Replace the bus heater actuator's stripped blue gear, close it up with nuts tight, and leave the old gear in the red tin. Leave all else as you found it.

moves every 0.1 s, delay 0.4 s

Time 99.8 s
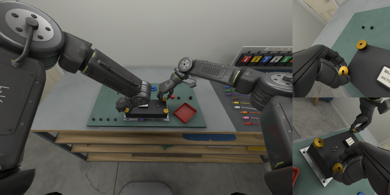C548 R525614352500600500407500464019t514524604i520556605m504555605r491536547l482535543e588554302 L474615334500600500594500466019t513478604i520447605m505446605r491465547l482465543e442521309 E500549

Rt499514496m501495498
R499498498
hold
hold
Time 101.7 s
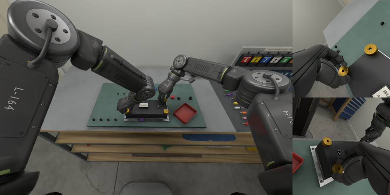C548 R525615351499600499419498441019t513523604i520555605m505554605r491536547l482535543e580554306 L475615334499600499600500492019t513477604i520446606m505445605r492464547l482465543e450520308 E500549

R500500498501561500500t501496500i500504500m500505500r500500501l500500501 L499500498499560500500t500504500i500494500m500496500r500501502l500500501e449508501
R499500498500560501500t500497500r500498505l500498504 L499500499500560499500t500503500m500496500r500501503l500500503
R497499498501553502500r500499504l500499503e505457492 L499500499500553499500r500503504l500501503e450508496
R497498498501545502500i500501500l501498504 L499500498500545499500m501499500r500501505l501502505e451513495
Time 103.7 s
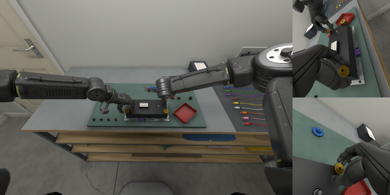C548 R525615351499600500551500586032t513517605i520561605m505561605r491534555l482533550e576535307 L475615334498600499406498467032t513483604i520438606m506439605r492466555l482467550e394541295 E500549

R501498498500517500500t500505500m500495500e483498500 L502499498t500495500i500507500m500505500
R501498498500506500500t500505500i500496500m500495500 L501499498500505500500t500494500i500507500m500506500
R500499498500495500500t500505500i500496501m500500499 L501499499500495500500t500494500i500502500m500506500
R500499499500478500500t500499500i500498501 L500499499500478500500t500499499i500501499m500503499
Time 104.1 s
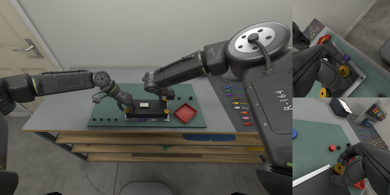C548 R525615351500600500592500538028t513519605i520560605m505560605r491534555l482533550e556528309 L475615334499600500405500531029t513482605i520441606m506441605r492466555l482467550e400551300 E500549

R500499499500462500500t500504498i500499499m500496498 L500500499501462500500t501494498i500505498l500500499
R501499499500450500500t500510497i499496498m500492498r500500498l500500498e531492494 L500500499501450501500t501489497i499508498m499505498r500500498l500500498e480480485
R501499498500444500500t501515496i499494498m500491498l501500498e541496493 L500499499501444500500t502484495i499510497m499508496l501500498
R500499498500444500500i499494498r500500498e552508493 L500498498500444500500t502485496i498510497r500500497l501500498e490476489
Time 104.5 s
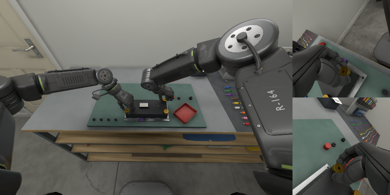C548 R525615351500600500595500531022t513523605i520557606m505557606r491534555l482533550e554527309 L475615334500600500407500538021t513479605i520445606m506445606r492466555l482467550e400551300 E500549

R499499498500446500500t500514496r500500498l501501498e561520491 L501498497500447499500i498511497l501500498e489497491
R499499499500445500500t499513496r500500498e567533488 L501498498501446499500m500508497r500500498
R500499499500443500500r500500498l500500498e568535482 L501498499502442499500r500500498l500500498
R500498498501440500500r500500498l500500498e558529479 L501498499503438499500t504486496r500500498l500500498
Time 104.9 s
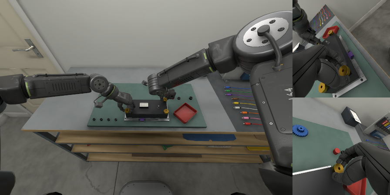C548 R525615352500600500562500578019t514524604i520556605m505555605r491534553l482533548e567524307 L475615335498600500402498480019t512477604i521445606m505445605r492466553l482467549e394543295 E500549

R501499498501438501500e545519479 L501497500503436499500
R501499498500441501500r500500498l500500498e531511483 L501497500503440499500r500500498l500499498e529506525
R501499499500447501500e517506490 L500497499502446499500e536490528
R500498499501453501500e508503495 L500498499502452500500e542476529
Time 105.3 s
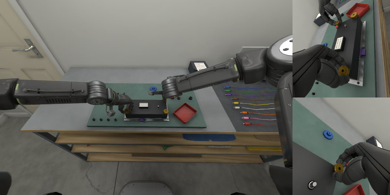C548 R525615351501600499510501599019t513524604i520555605m505556605r492534551l482534546e583532303 L475615334498600498427497432018t511477604i521446606m505445605r492466551l483467547e392546293 E500549

R500498500501456501500t502513496m500491497r500501499l500501499e506512498 L501498499501455501500r500499499l500499499e552459529
R500498500501456501500e507530499 L501498499501456501500e562446526
R500498500501455501500 L500497499501455501500e569444520
R500499499500450501500 L499497500501449502500e572449514
